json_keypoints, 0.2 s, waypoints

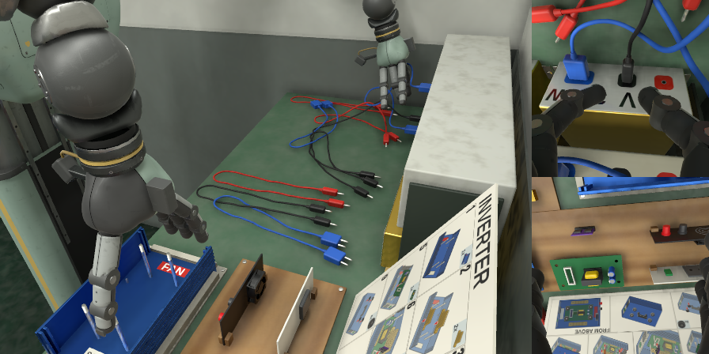R 474 -280 216, 0 0 -100, 0 100 0, 126, tips 0 -75 145, 23 74 147, 0 74 147, -23 74 147. L 629 538 98, 37 -8 -92, 7 100 -6, 26, tips 0 24 145, 23 -101 130, 0 -20 146, -23 -103 129. Base. Camera 759 -523 567, -38 73 -57, 91 42 -7
{"right": {"points": [474.0, -279.9, 335.6, 473.7, -353.2, 215.7, 473.8, -207.1, 215.5], "thumb": [0.0, -75.3, 145.1], "index": [23.0, 73.7, 146.7], "middle": [0.0, 73.7, 146.7], "ring": [-23.0, 73.7, 146.7]}, "left": {"points": [584.8, 547.5, 209.2, 631.0, 560.8, 96.8, 627.7, 514.5, 99.6], "thumb": [0.0, 24.4, 145.3], "index": [23.0, -101.4, 130.3], "middle": [0.0, -19.8, 146.4], "ring": [-23.0, -103.3, 128.6]}, "base": [0.0, 0.0, 0.000]}

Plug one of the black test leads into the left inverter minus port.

{"right": {"points": [474.3, -280.3, 335.4, 474.1, -353.4, 215.4, 474.1, -207.3, 215.3]}, "left": {"points": [572.0, 533.2, 257.0, 617.8, 545.4, 144.5, 614.5, 500.5, 147.3], "thumb": [0.0, 23.2, 145.3], "index": [23.0, -103.6, 128.2], "middle": [0.0, -19.6, 146.3], "ring": [-23.0, -102.7, 128.1]}, "base": [0.0, -0.1, 0.000]}
